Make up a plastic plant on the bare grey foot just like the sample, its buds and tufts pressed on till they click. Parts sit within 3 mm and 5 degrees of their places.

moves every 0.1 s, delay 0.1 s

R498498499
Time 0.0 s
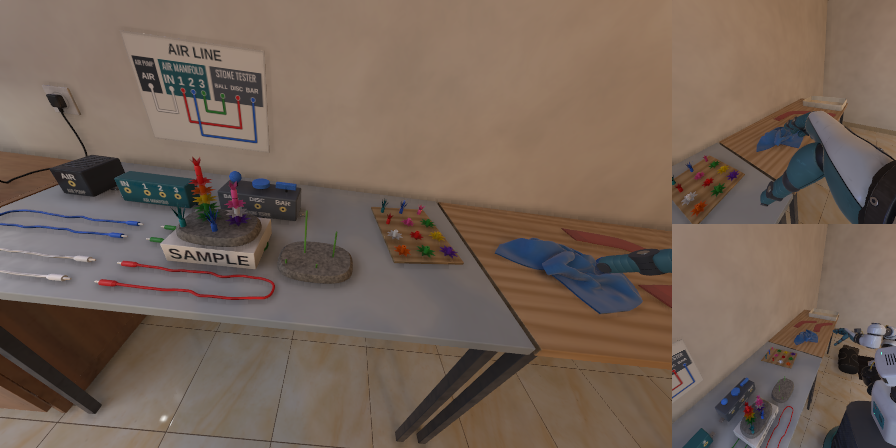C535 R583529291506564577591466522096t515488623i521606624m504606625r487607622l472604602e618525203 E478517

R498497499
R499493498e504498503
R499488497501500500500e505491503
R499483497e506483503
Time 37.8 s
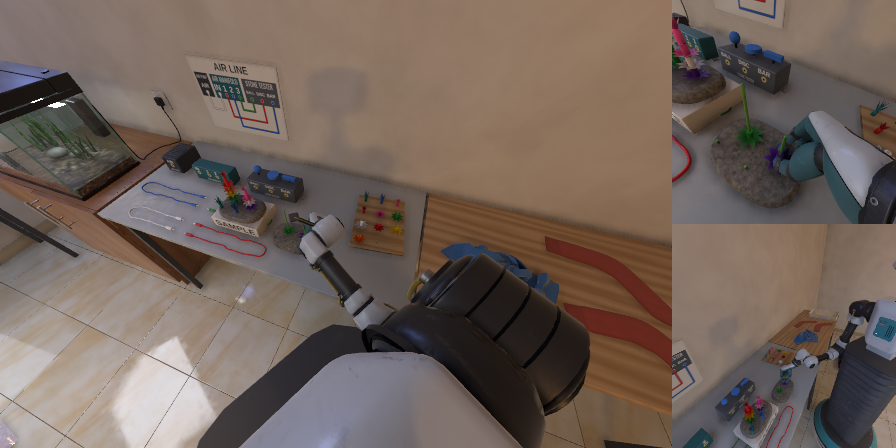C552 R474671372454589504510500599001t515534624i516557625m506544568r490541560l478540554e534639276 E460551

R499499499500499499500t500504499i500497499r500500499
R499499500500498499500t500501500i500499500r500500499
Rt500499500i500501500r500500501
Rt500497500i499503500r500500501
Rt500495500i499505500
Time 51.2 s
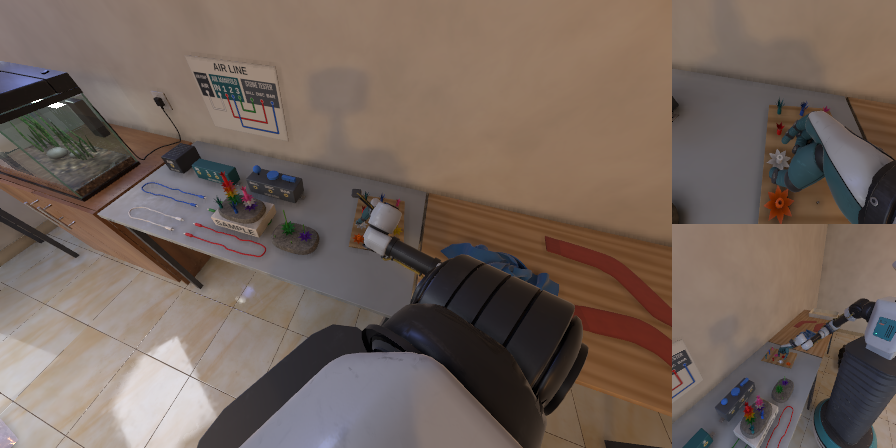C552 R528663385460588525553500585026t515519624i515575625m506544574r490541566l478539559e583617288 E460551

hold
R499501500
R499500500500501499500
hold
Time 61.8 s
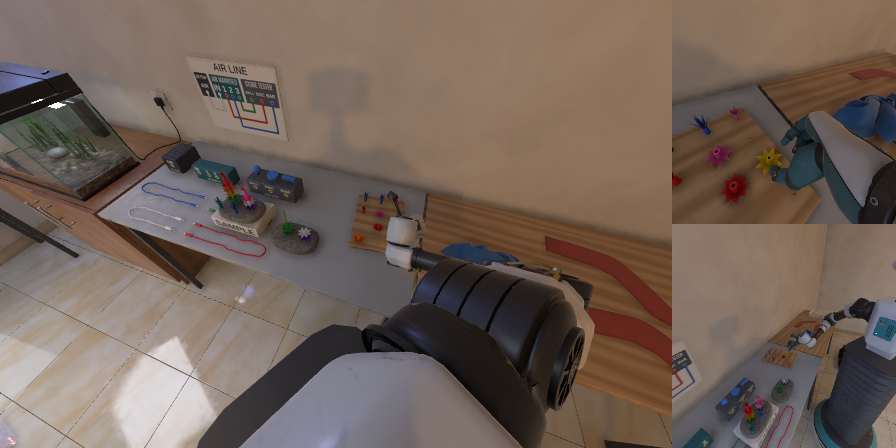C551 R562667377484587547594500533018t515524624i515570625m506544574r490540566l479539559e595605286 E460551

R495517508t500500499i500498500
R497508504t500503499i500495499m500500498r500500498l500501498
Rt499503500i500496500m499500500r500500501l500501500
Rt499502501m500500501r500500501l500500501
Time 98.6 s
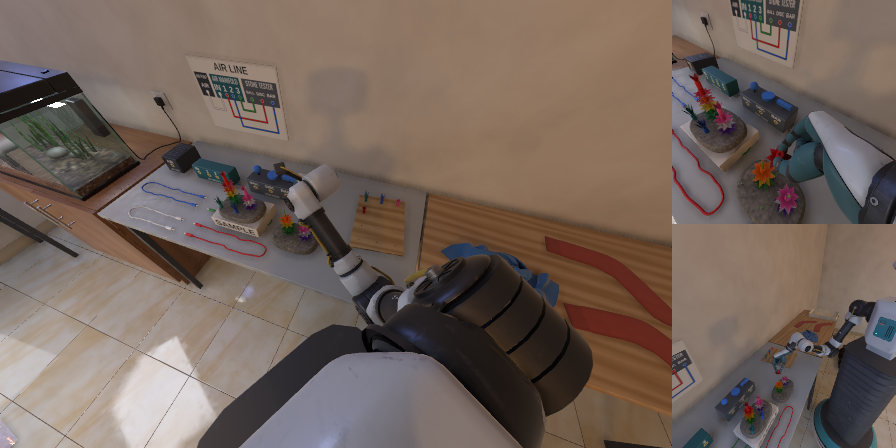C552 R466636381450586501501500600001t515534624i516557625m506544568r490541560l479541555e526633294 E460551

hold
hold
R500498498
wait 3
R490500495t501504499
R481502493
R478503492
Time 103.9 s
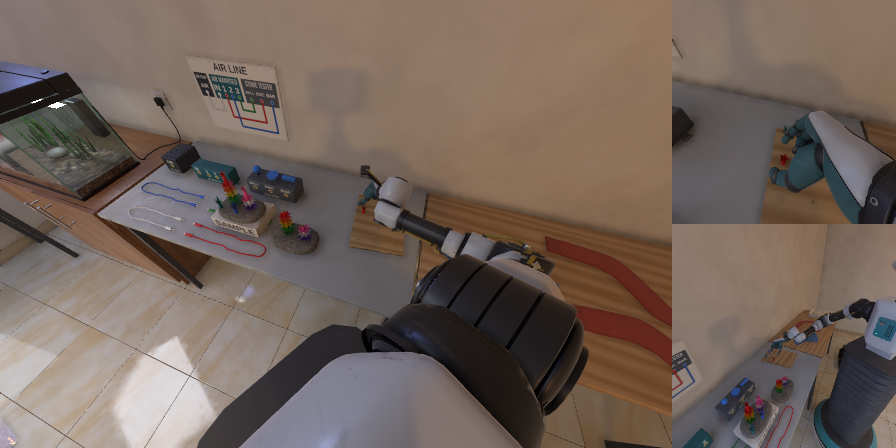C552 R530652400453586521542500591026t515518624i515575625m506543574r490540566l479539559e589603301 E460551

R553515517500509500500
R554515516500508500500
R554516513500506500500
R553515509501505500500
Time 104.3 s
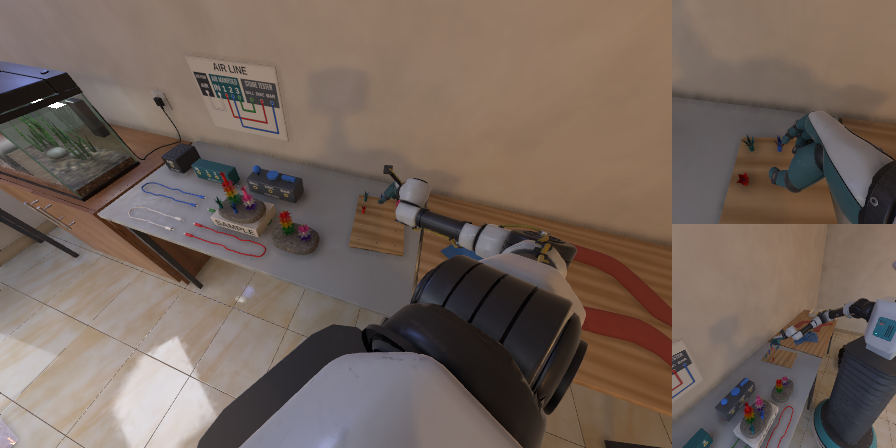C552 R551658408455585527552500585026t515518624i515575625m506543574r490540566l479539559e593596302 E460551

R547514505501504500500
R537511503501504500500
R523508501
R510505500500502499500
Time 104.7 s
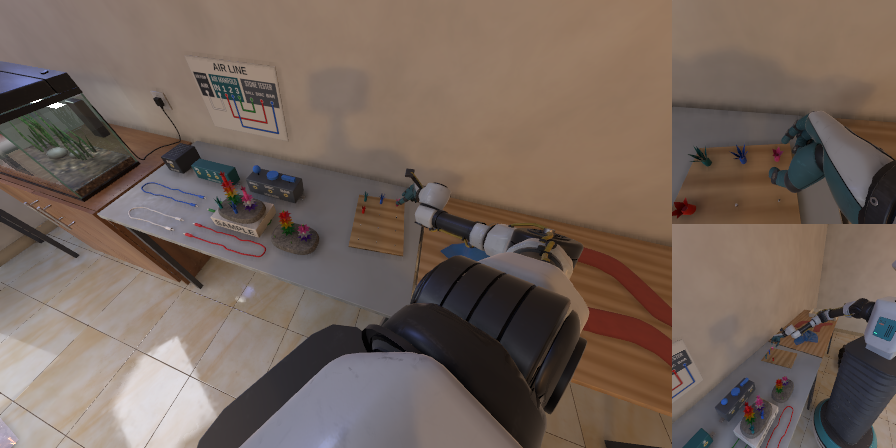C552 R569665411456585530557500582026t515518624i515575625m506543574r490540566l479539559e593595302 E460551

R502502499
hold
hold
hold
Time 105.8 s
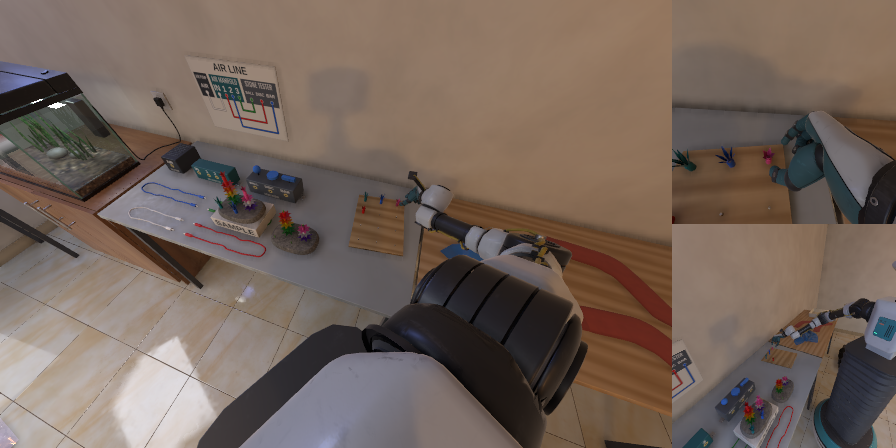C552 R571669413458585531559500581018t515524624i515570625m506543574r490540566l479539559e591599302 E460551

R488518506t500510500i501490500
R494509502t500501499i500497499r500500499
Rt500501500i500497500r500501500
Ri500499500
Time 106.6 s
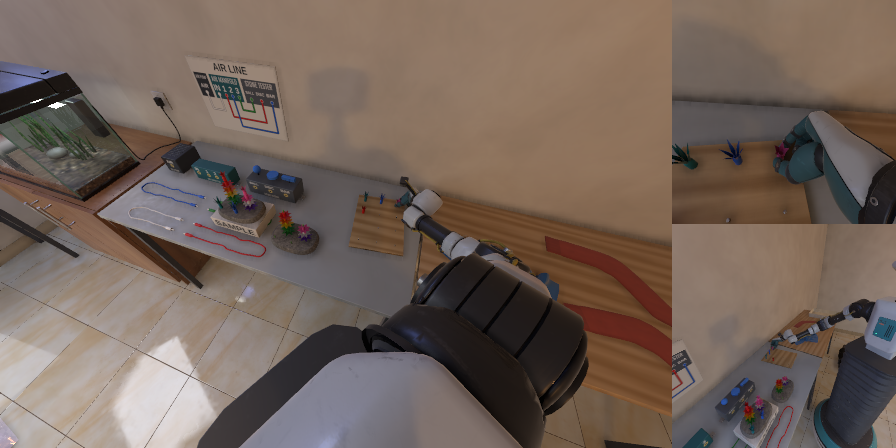C552 R568675415458585531559500581002t515534624i516559625m506544573r490540565l479539559e581610303 E460551

Rt500504499i501494498m500500497
Rm500500497r500500497
Rm500500497r500500497l501501498
Ri501496499m500500497
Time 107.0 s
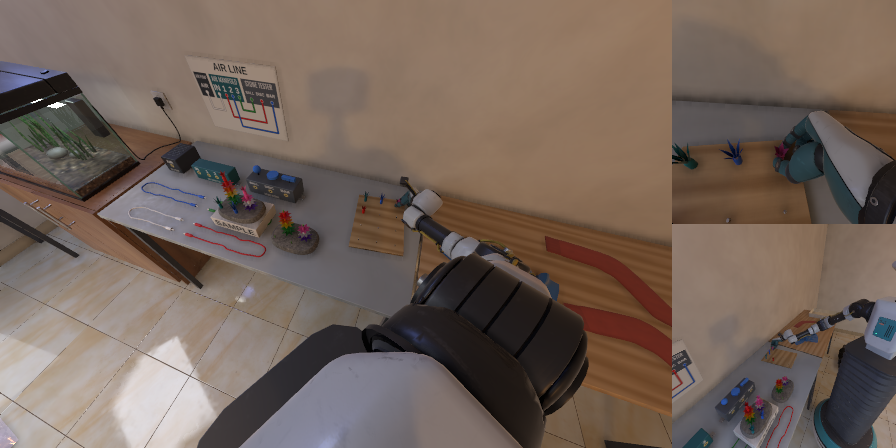C552 R568675415458585531559500581002t515534624i516557625m507544571r490540563l479539557e581610303 E460551

Rt501505499m500500497r500501498l500501498
hold
hold
R500494499
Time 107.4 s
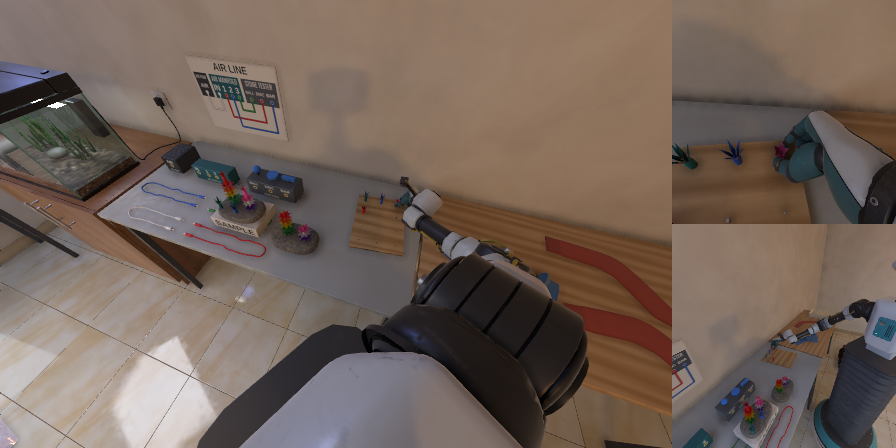C552 R568675415458585531559500581002t515534624i516557625m507544568r490541560l478541555e581610303 E460551

R500489499
R500482499
R497478497
R485479488500497500500
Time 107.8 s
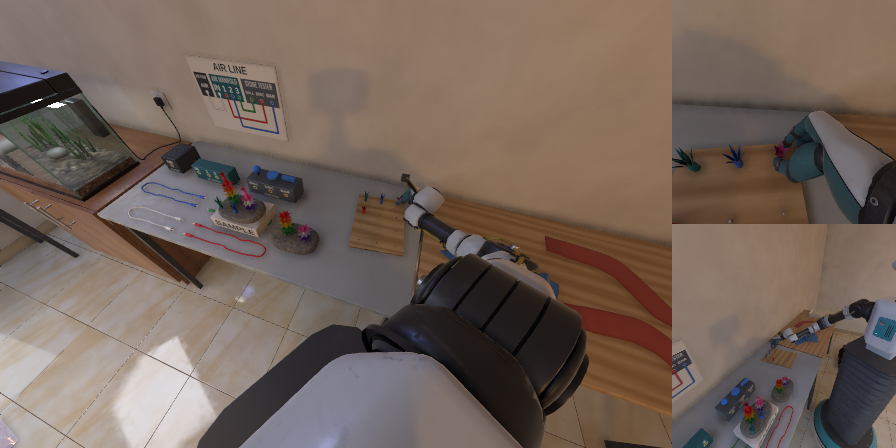C552 R568672415458585531559500581002t515534624i516557625m507544567r490541560l478541555e583608303 E460551

R471485477500493500500
R458490469500491500500
R451491468500491500500
R447489470500491501500
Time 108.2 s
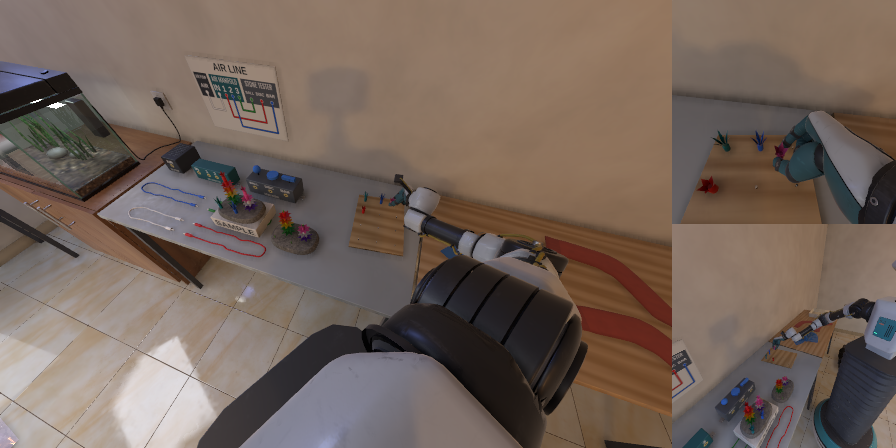C552 R556666407455585528552499586001t515534624i516558625m507544567r490541560l478541555e591601300 E460551

R446488471500490501500
R445486474500489500500
R445485476499489500500
R443484477499489500500
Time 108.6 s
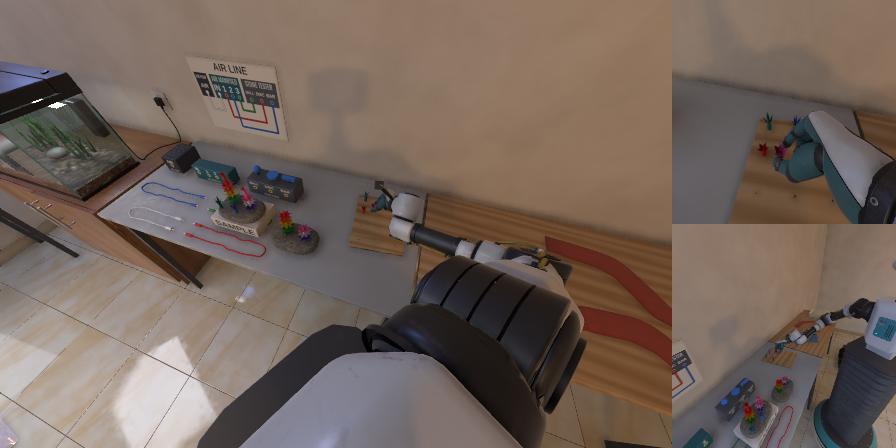C552 R536662396452585522540499592001t515534624i516557625m507544567r490541560l478541555e592603296 E460551

R444484478500489500500
R443484477500489500500
R444485477500489500500
R443485477500489500500
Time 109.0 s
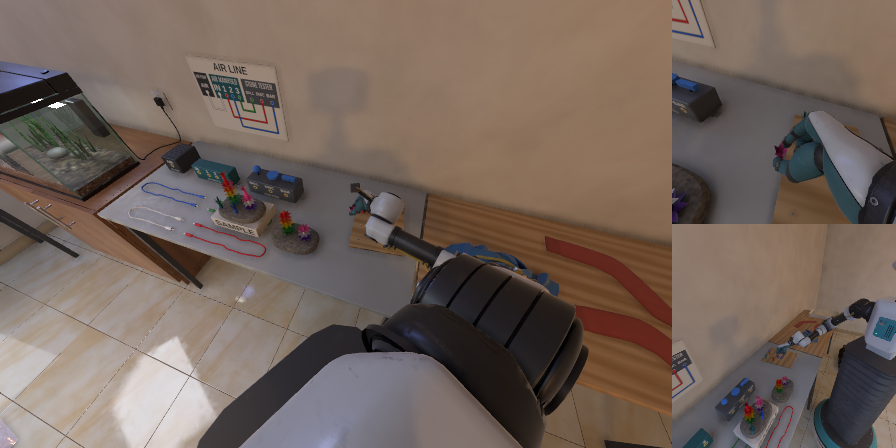C552 R514656387450585515527500596001t515534624i516557625m507544567r490541560l478541555e584613293 E460551

R443486477500489500500
R443485477500489500500
R445486477500489500500
R453487481500490500500
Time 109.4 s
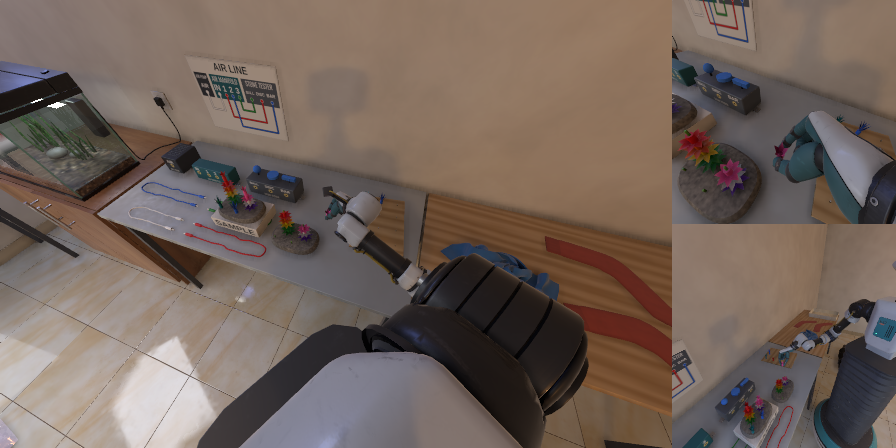C552 R493651378448585507513499599001t515534624i516558625m507544567r490541560l478541555e566628288 E460551

R461490485500491500500
R474494491499494500500
R485498495499496500500
R494499498
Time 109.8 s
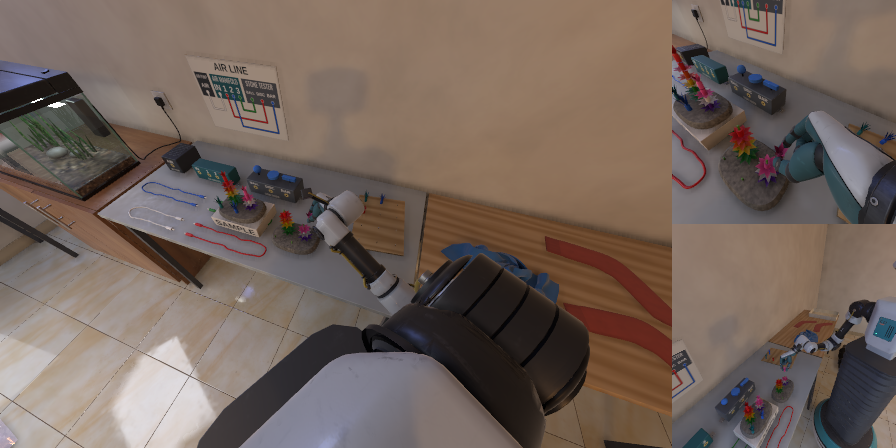C551 R480648373448585501503500600001t515534624i516557625m507544567r490541560l478541555e549635285 E460551

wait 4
R499499499
hold
hold
R493501498500500499500
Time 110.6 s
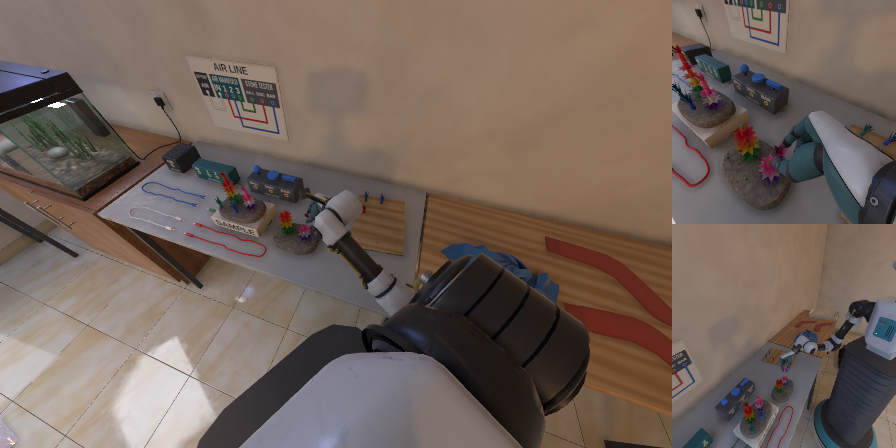C552 R479649373448585501501500600001t515534624i516557625m507544567r490541560l478541555e547635285 E460551

R488502497501500498500
R486502497
R489502497500500498500
R494504498500500499500
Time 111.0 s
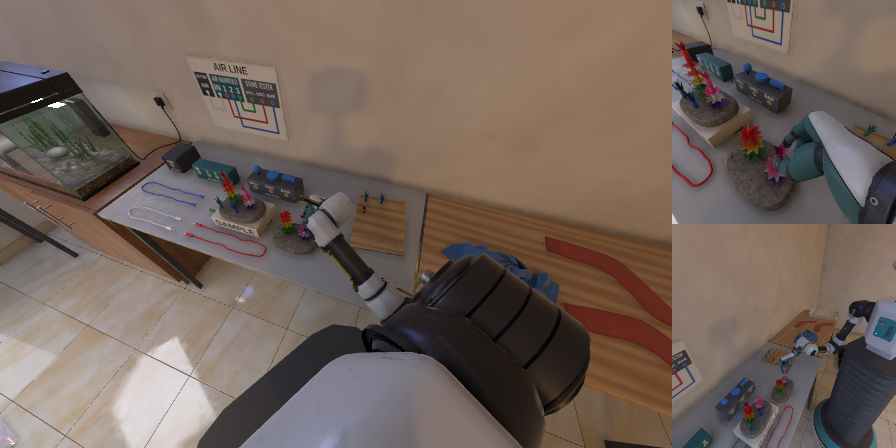C552 R475650372449586501501500600001t515534624i516557625m507544567r490541560l478541555e541637283 E460551

R498505499
R500506499
R500505499
R500506499
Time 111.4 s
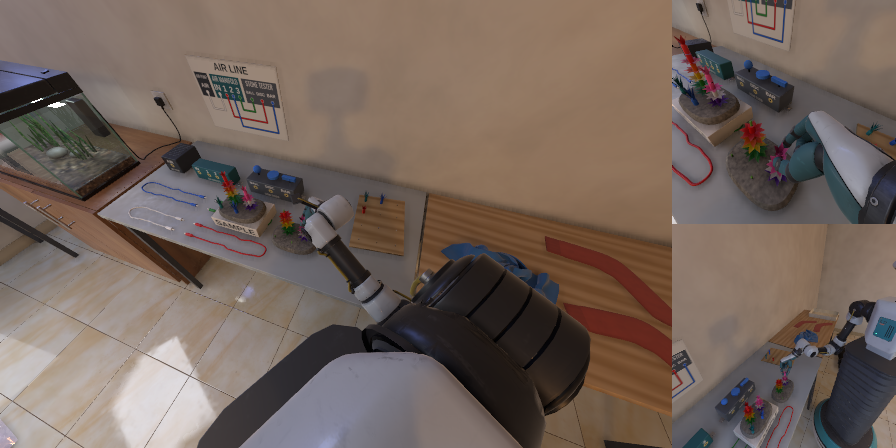C552 R474652372450586501501500600001t515534624i516557625m507544567r490541560l478541555e539637282 E460551

R499505499
R499503499
hold
hold
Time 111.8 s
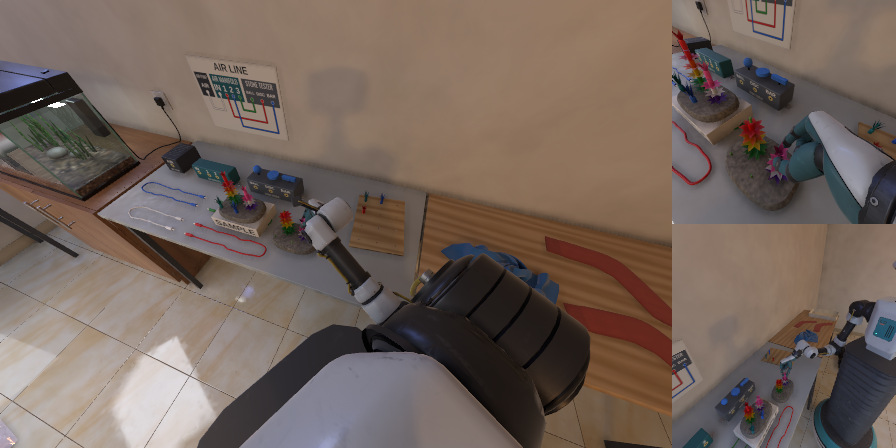C552 R474654372450586501501500600001t515534624i516558625m507544567r490541560l478541555e539637281 E460551

R500499499
hold
R500499499500499500500t501502499i500498499
R499499499500498500500t499500500i500499500
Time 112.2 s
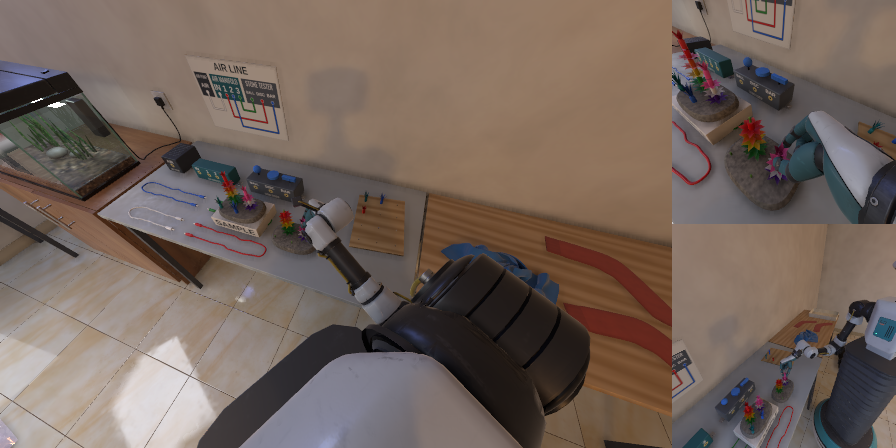C552 R474654372450586501501500600001t515534624i516558625m507544567r490541560l478541555e539637281 E460551

Rt500498500i500502500
R499499499500501500500t500496500i500504500
Rt500495500i499504500
Rt500497500i499504500m500500501r500500501l500500501
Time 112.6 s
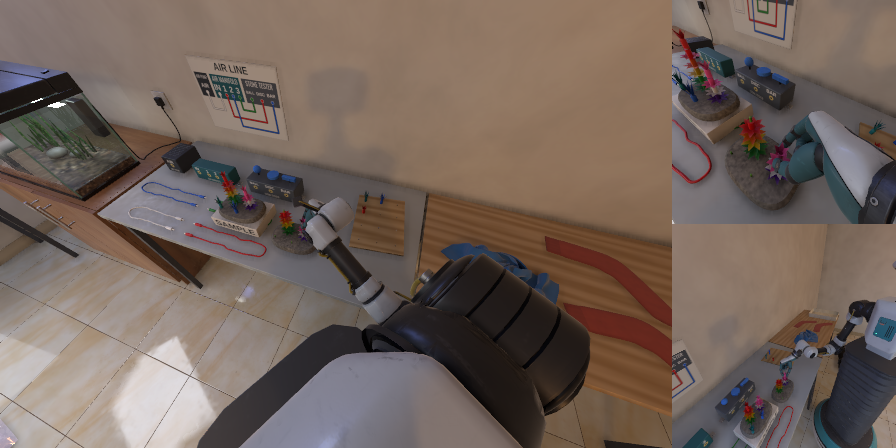C552 R474655372449586500501500600006t515532624i516561625m507544567r490541560l478541555e540637281 E460551

R500498499t500498500m500499503r500500502l500499502
R501498500i500502500m500499505r500499503l501498503
R504494499r500499503l501499503
R507487499500499499500r500500502
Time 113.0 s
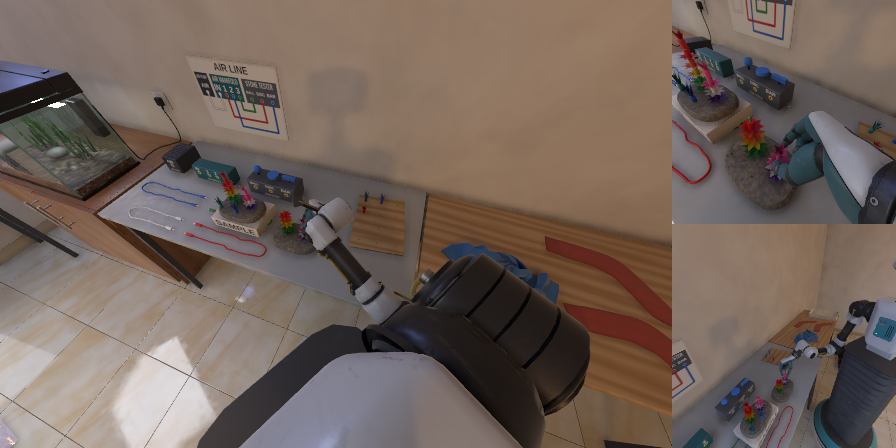C552 R475654372449586501501500600009t515529624i516564625m507543571r490540563l479539557e540637281 E460551

R510480499500497498500m500500502r500500502l500500502
R511476500500496497500r500500502
R507479497500495497500
R497486493500494497500
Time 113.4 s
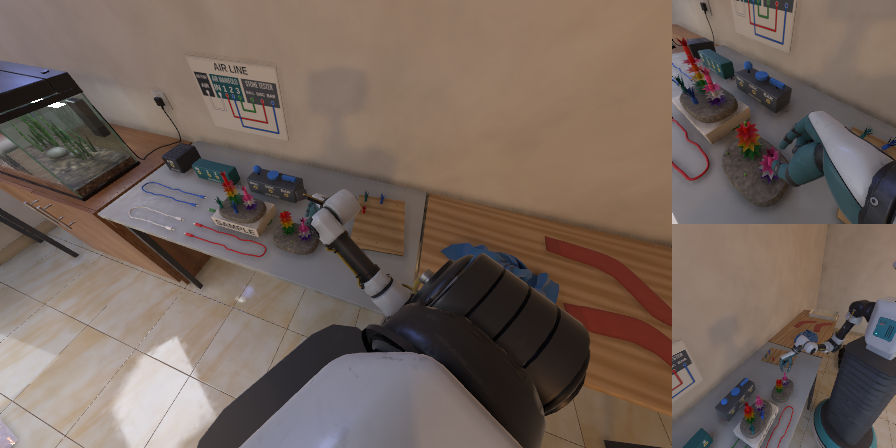C552 R479648372452588499498500600010t515529624i516565625m507543574r490540566l479539559e545636285 E460551

R489494489500494497500
R486499488500494497500
R489501491501495497500
hold
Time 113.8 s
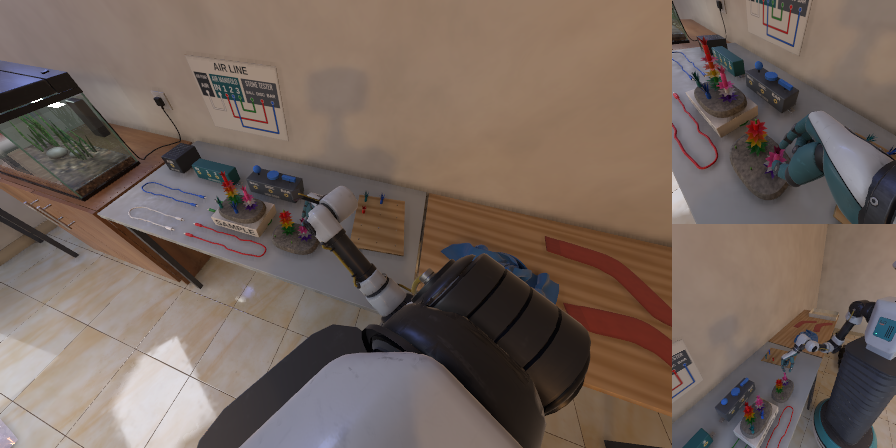C552 R476646368455589495490500599010t515529624i516565625m507543574r490540566l479539559e542636285 E460551

hold
hold
hold
R499502499
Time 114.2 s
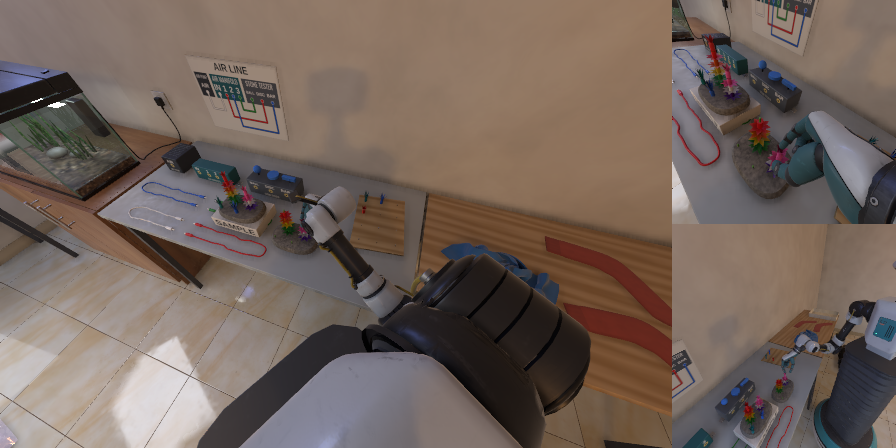C552 R475646368456590495488499599010t515529624i516565625m507543574r490540566l479539559e540636284 E460551

R499505499
R499508499499500500500
R500509499
R500509500
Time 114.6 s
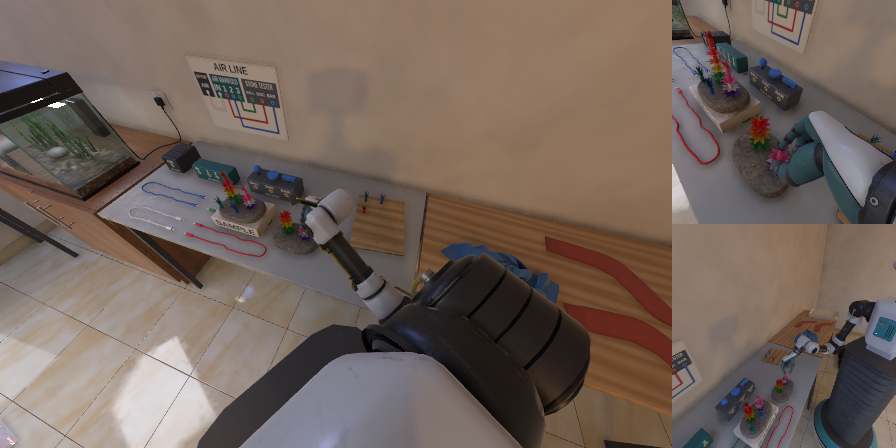C552 R475649368456590495488500599010t515529624i516565625m507543574r490540566l479539559e540637284 E460551

R500509500
R499509499i499501500
R499510498
R499511498i498504501
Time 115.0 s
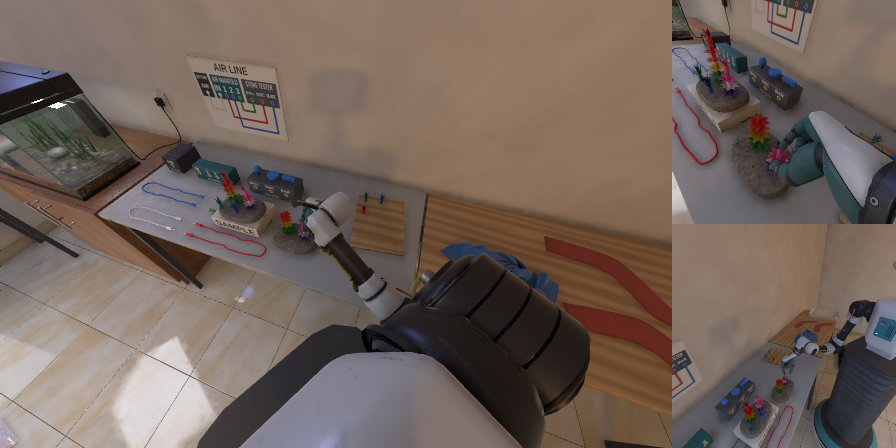C551 R475650369456590496488499599009t515529624i516562624m507543574r490540566l479539559e540637283 E460551

R499512498
R499513498
R499514498i498505502
Ri498506502
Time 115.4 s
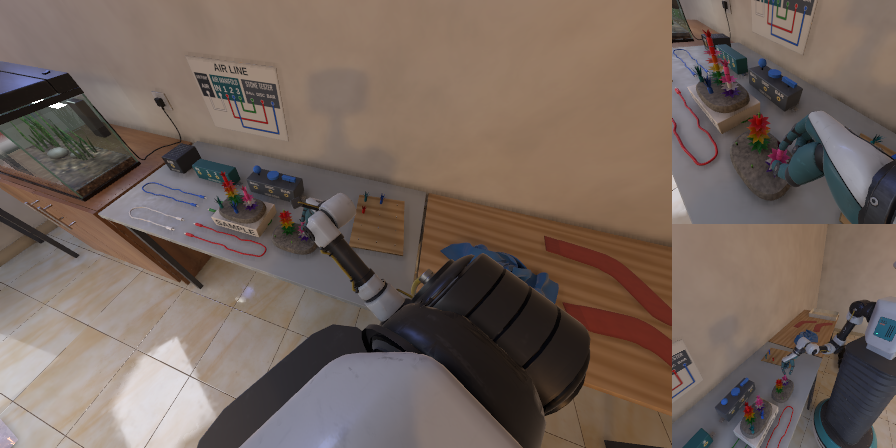C551 R475651369455589497488497599008t515529624i516562624m507543574r490540566l479539559e541637283 E460551

Ri498507502
hold
Ri497509502
hold
R499511497i497510502
R499506497i497511502
R499501498
R499496499i497510502
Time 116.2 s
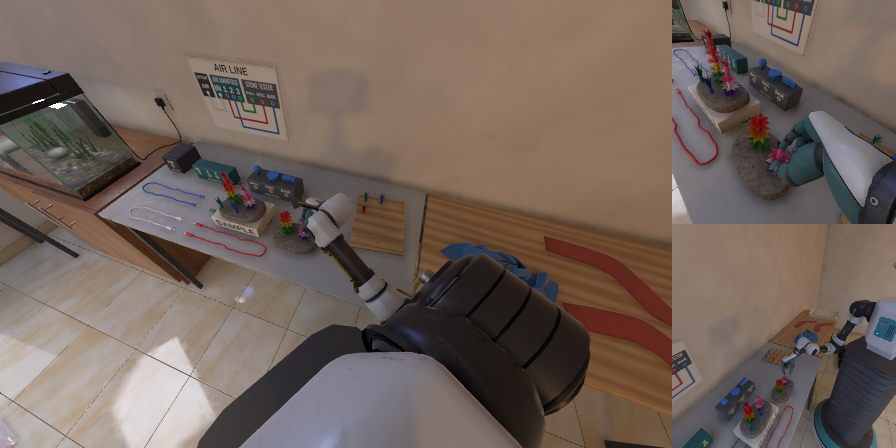C551 R475651369455589497488498599009t515529624i516563625m507543574r490540566l479539559e541637283 E460551

R499491499i497510502
R498486500
R500485501500502500500
R505488505500503501500i499502500
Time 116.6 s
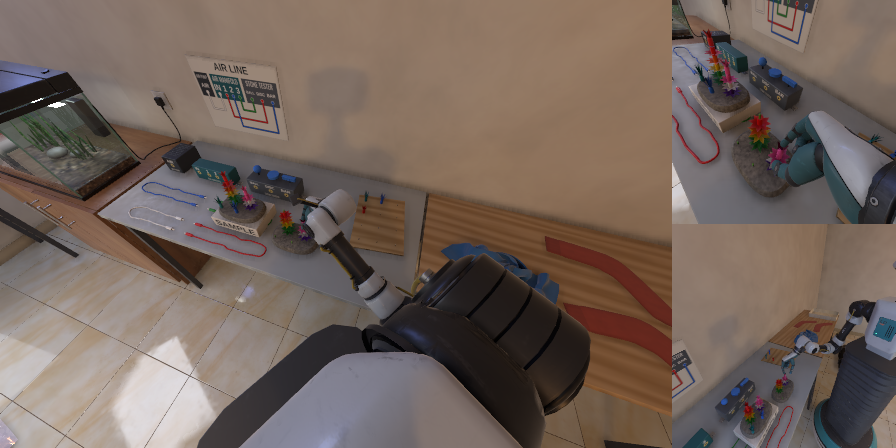C552 R475648368456590495488500599013t515529624i514571627m507543574r490540566l479539559e541636284 E460551

R510494507500505503500i501494499
R512499509500506504500i501492498
R508506508500506503500i501493499
R498514504500506503500
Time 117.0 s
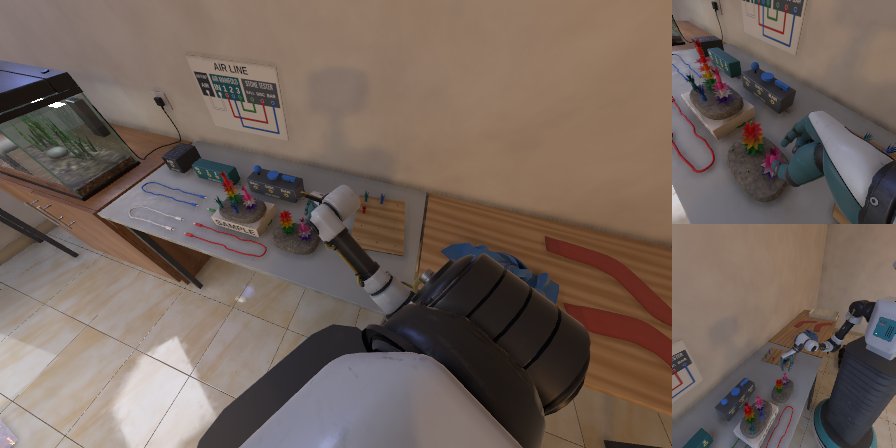C552 R478646370453588497494500600012t515529624i515568626m507543574r490540566l479539559e545635286 E460551

R490520500500505503500
R487520498500504502500
R489515499500502501500
R493510500
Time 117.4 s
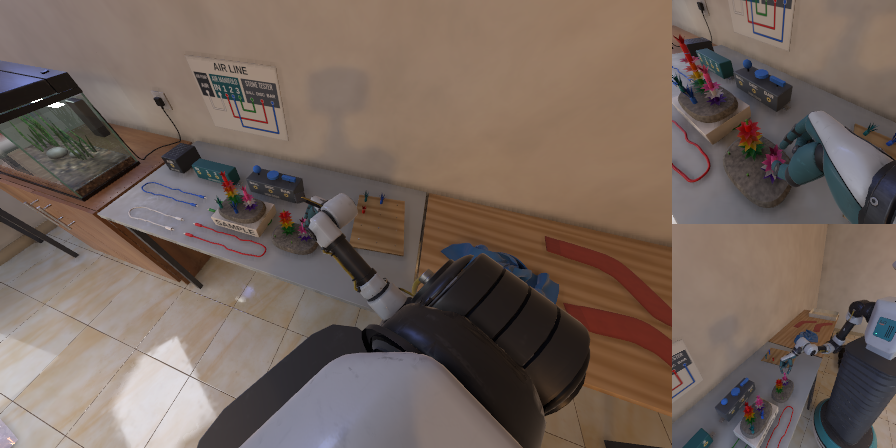C552 R476652372450587500501500600010t515529624i515565626m507543574r490540566l479539559e542637282 E460551

R497505500
R499501499
hold
hold
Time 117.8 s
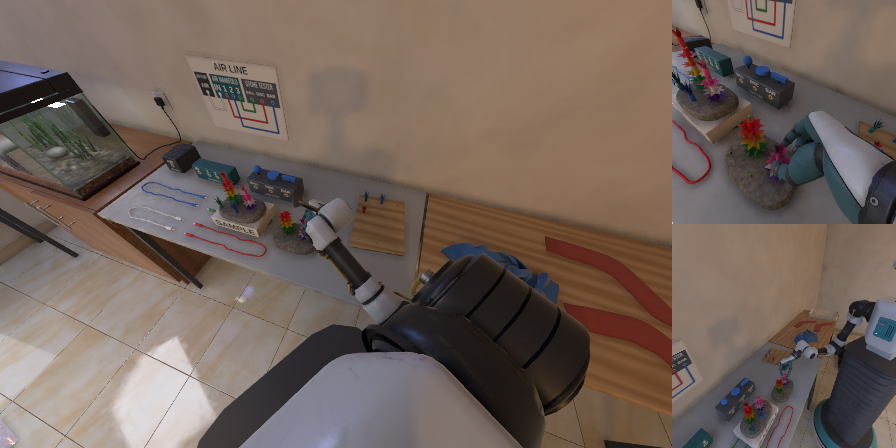C552 R474655372450586500501500600010t515529624i515565626m507543574r490540566l479539559e539637281 E460551

R499499500500499500500t500504500i501494500
hold
Ri501494499
R500499499500501500500t500504500
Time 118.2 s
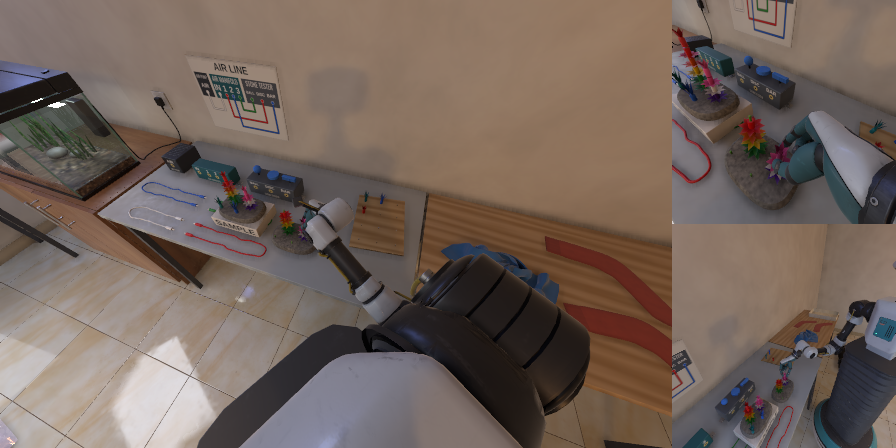C552 R474655372450586500500500600004t515532624i516560626m507543574r490540566l479539559e540637281 E460551

Ri500498500
Rt500499500i500499500
Rt500503499i501495499m500500499r500500498l500500499
Rm500500497r500500497l501500497
R499498499t500505499i501494498
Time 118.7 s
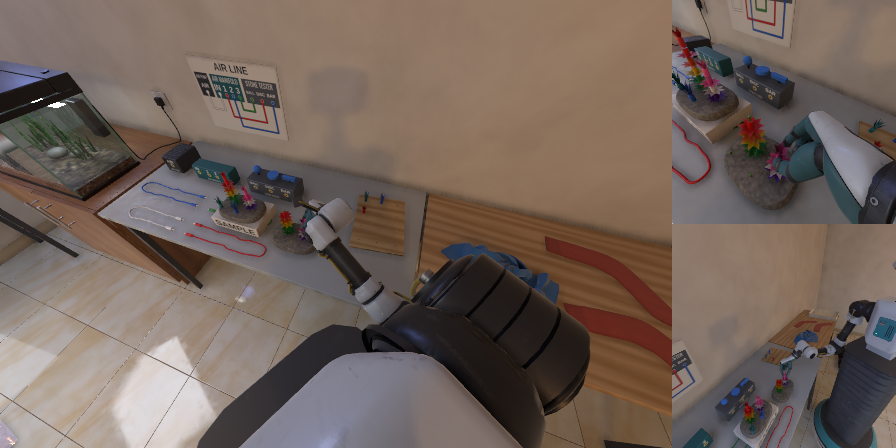C552 R474655372449586500501500600002t515534624i516559626m507543574r490540566l478539559e539637281 E460551

R499497499t500504499m500500497r500500497l501501497
R499496499m500500497
R499496499r500501498l500501498
R499495499m500501498r500501498
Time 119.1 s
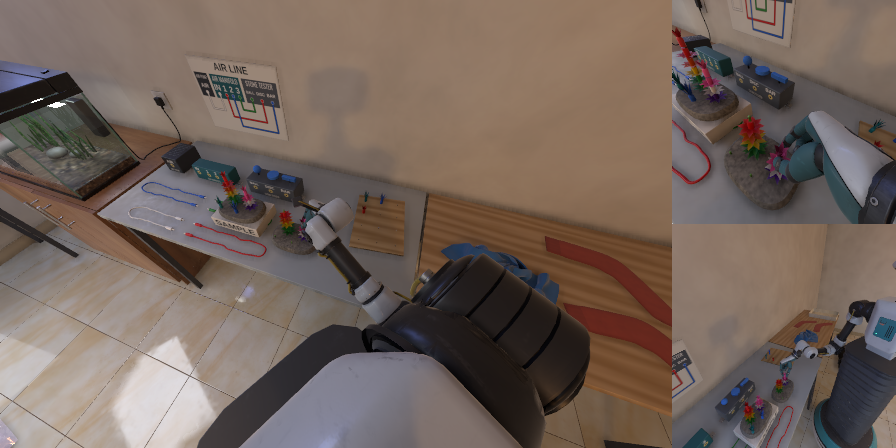C552 R474655372450586500501501600001t515535624i516558625m507543570r490540562l479540556e539637281 E460551

R499494499
hold
R500496499
hold
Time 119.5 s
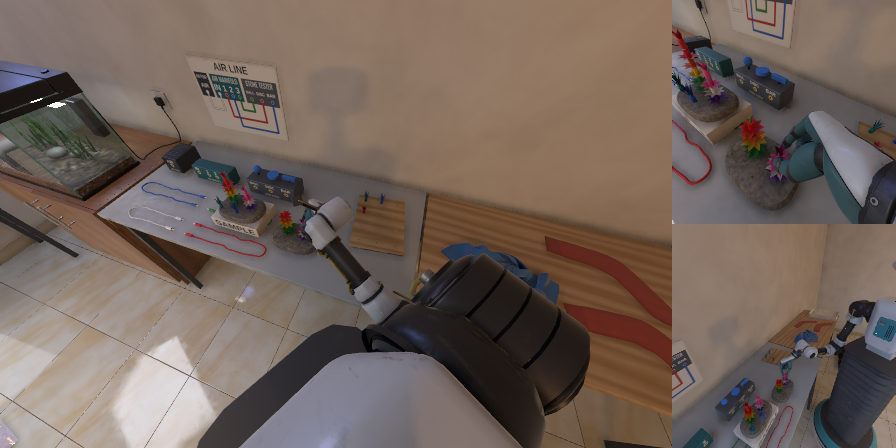C552 R474654372450586500501501600002t515534624i516558625m507544568r490541560l479540554e539637281 E460551

hold
R500498499501499500500t501502499i500498499
R500499499501498500500t500501500i500501500
Rt500498500i500502500
Rt500496500i500504500
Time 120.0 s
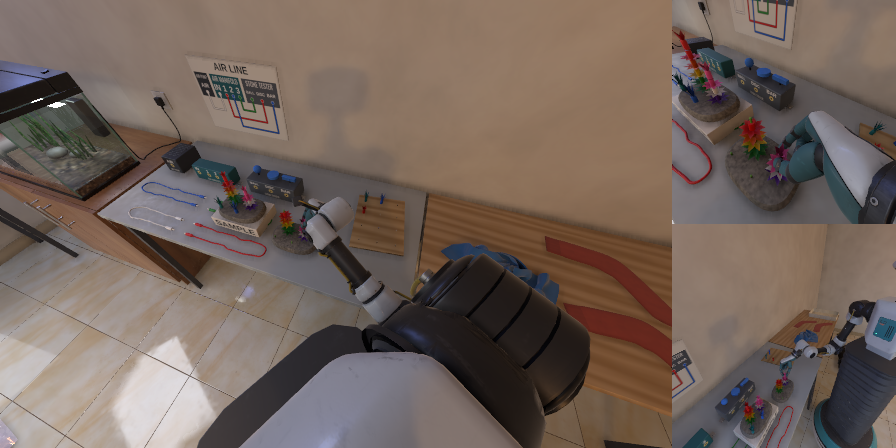C552 R474654372449586500500500600003t514533624i516559625m507544568r490541560l479540554e540637282 E460551

Rt500491500i499509500m500500502r500500502l500500501
Rt500493500l500500502
Rr500500503l500500503
R500498499t501497500i500504500m499500502l500500502
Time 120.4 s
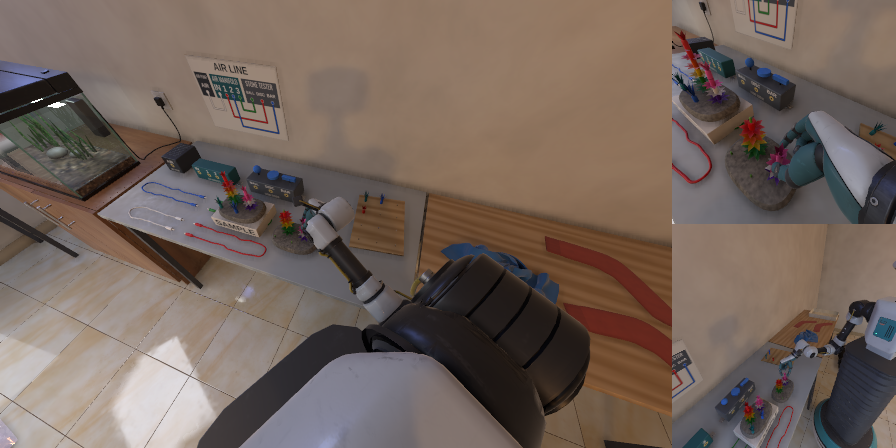C552 R474654372449586500500500600015t514526624i516567625m507544570r490541562l479540556e540637282 E460551

R502494499t501493500i500508500r500500502l500500502
R506490500m500500502r500500502
R517489504499503500500m500500502
R530492510499506500500m500499503r500500502l500499501
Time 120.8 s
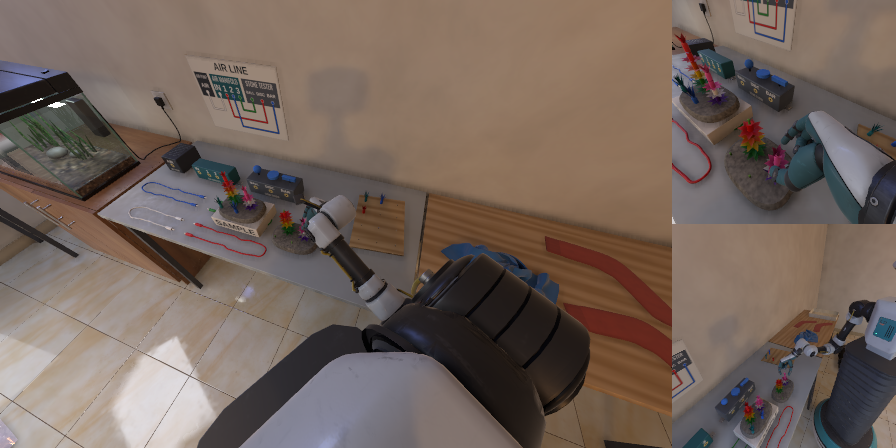C552 R476652372449586500500500600025t515520624i516575625m506544572r490541565l478540558e542637282 E460551

R541499516500509500500
R547506520501509501500
R549510522500510501500l501500501
R549510522500510501500
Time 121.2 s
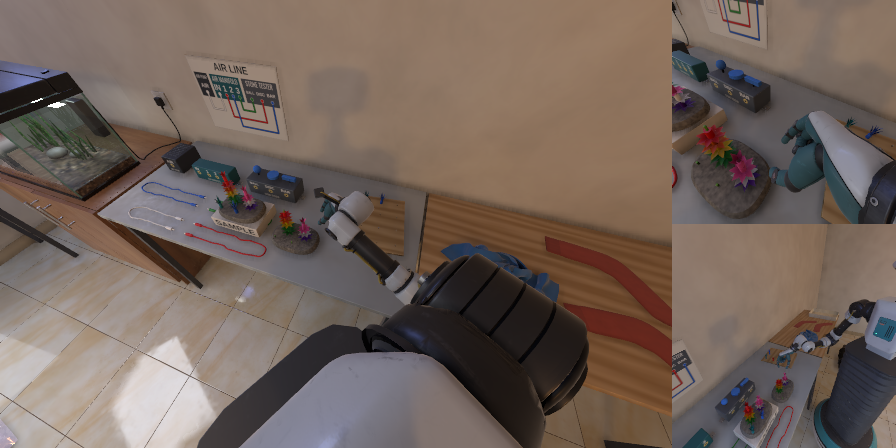C552 R492653379449586506511500599025t515519624i515575625m506543574r490541566l478539559e558631287 E460551

R548510522500510500500
R548510522501510500500
R548511523501510500500
R548512523500510500500
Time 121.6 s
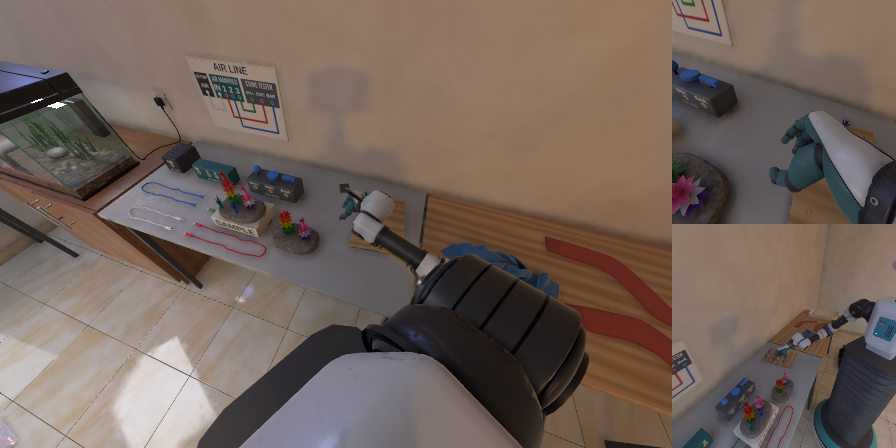C552 R511657388450585512524500597026t515519624i515575625m506543574r490541566l479539560e576620292 E460551

R548513523500511500500
R547513523500511500500
R540513520501509500500
R532511517501508500500
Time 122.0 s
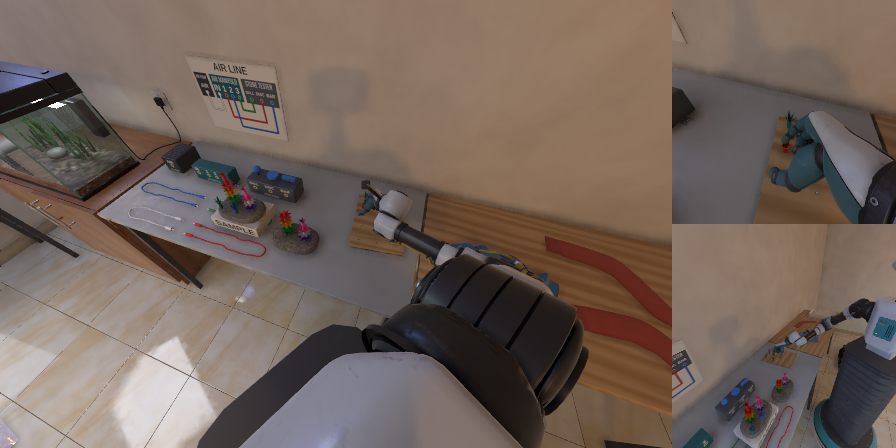C552 R529663397451585519537500593026t515519624i515575625m506543574r490541566l479539560e585611296 E460551

R519509510501506500500
R508506506500504500500
R501503502
hold
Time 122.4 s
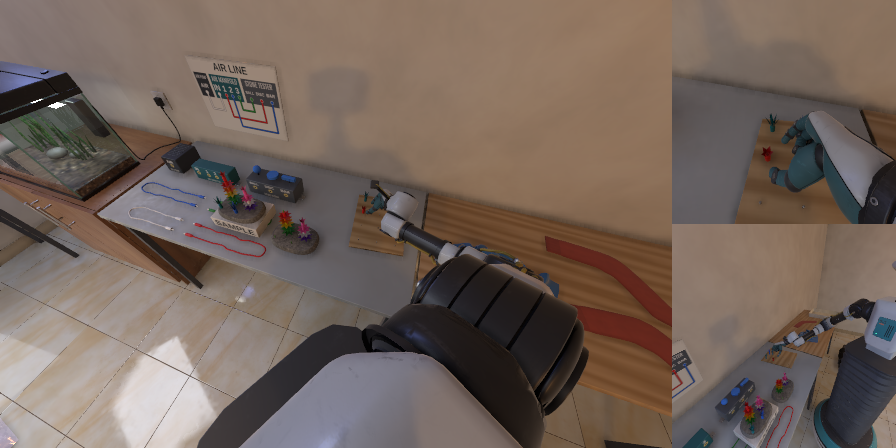C552 R536667402452585523543500590026t515519624i515575625m506543574r490541566l479539560e584611296 E460551

hold
hold
R492510505t500510500i500490500
R484520510501500500500t500511500i500488500
R482523510t500511500i500488500
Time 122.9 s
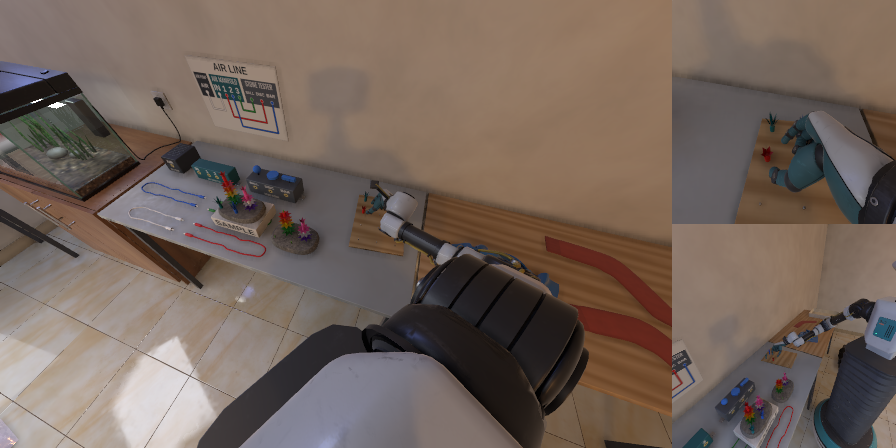C552 R536668402453585523543500590023t515521624i515573625m506543574r490541566l479539560e582613297 E460551

R487517506t500510500i501489500
R495509502i500495500
Rt500502500i500496500
R500499499
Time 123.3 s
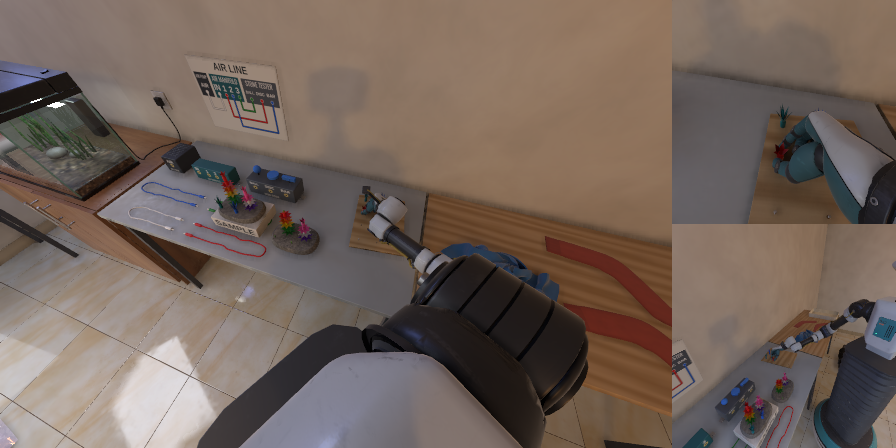C552 R531676405452585523543500590002t515534624i516559626m506543574r490541566l479539560e571621296 E460551

Rt500503499i501494498m500500498r500500498l500500498
Rm500500497r500500497
Rt500505499i501494499m500500497l500500497
Ri500496499m500500497r499500497
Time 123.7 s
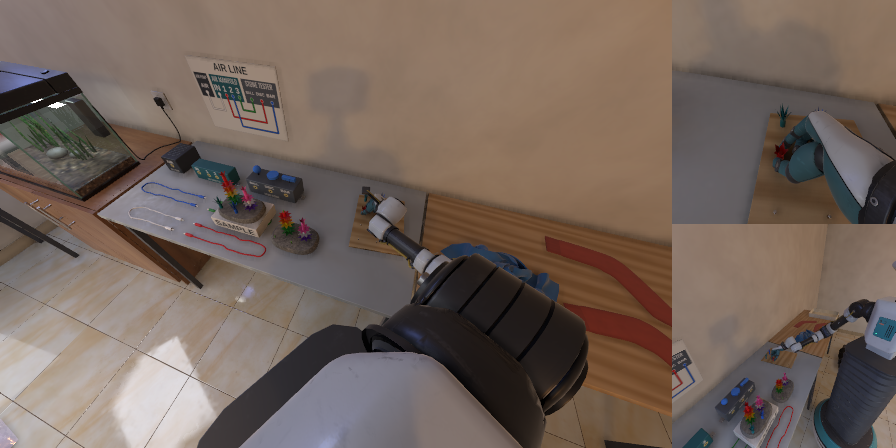C552 R531676405452585523543500590002t515534624i516557625m506543573r491541565l479539558e571621296 E460551

Rm500500497r499500497l500500498
Rm500500497l500501498
hold
Rr500501498l500501499
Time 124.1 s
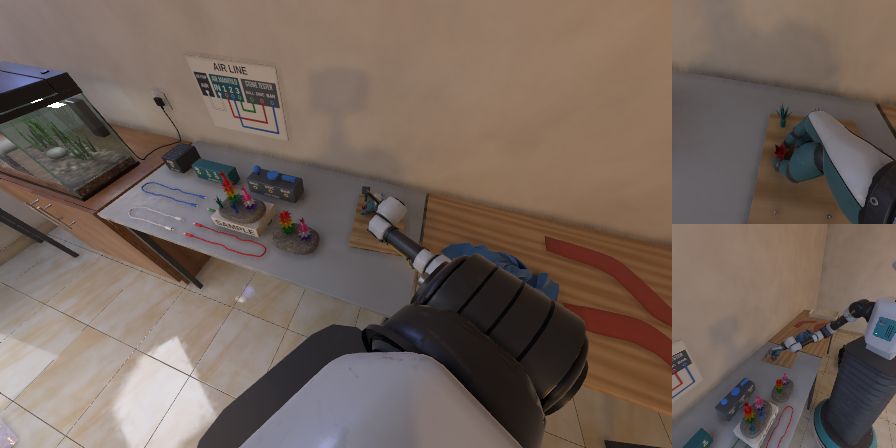C552 R531676405452585523544500590001t515534624i516557625m506543569r490541561l478540555e571621296 E460551

hold
hold
R500494500
R500489499
R499482499
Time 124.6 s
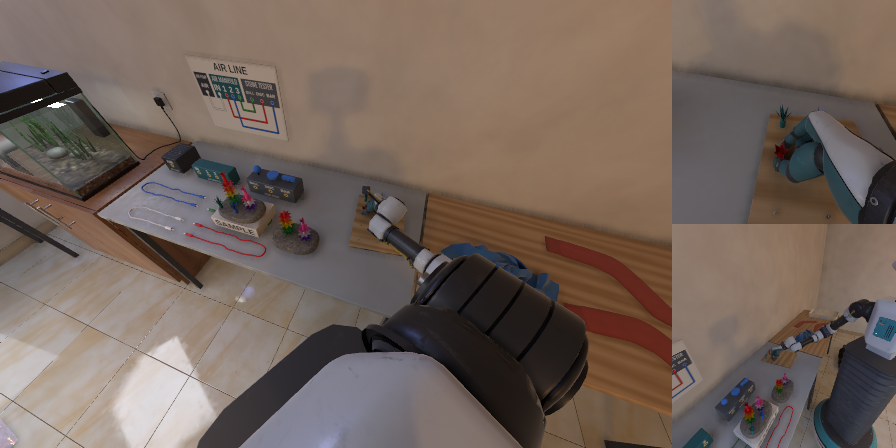C552 R531675405452585523544500590001t515534624i516557625m506543568r490541560l478541555e571621297 E460551

R497478498
R486474495500496500500
R474475490500493500500
R461476486500490500500
